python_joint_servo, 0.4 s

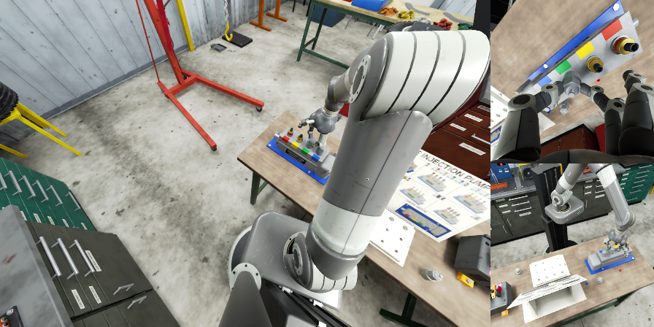R joints -20 26 -19 107 -4 57 -48, 576 44 182, 0 0 -100, 87 49 0, 24, tips 0 -26 175, 30 99 175, 0 22 177, -30 97 176. Torso joints 819. Base. Camera 1 180 820, 46 17 -87, 35 -94 0
arm.servo_j([-0.354, 0.448, -0.330, 1.868, -0.077, 0.997, -0.844])
arm.gripper.move(0.024)
arm.move_thumb(0.000, -0.026, 0.175)
arm.move_index(0.030, 0.099, 0.175)
arm.move_middle(0.000, 0.022, 0.177)
arm.move_ring(-0.030, 0.097, 0.176)
torso.move(0.819)
base.move(0.000, 0.000, 0.000)

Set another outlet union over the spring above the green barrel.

arm.servo_j([-0.522, 0.480, -0.539, 1.869, 0.042, 1.021, -0.139])
arm.gripper.move(0.009)
arm.move_thumb(0.000, 0.000, 0.163)
arm.move_index(0.030, 0.098, 0.175)
arm.move_middle(0.000, -0.016, 0.157)
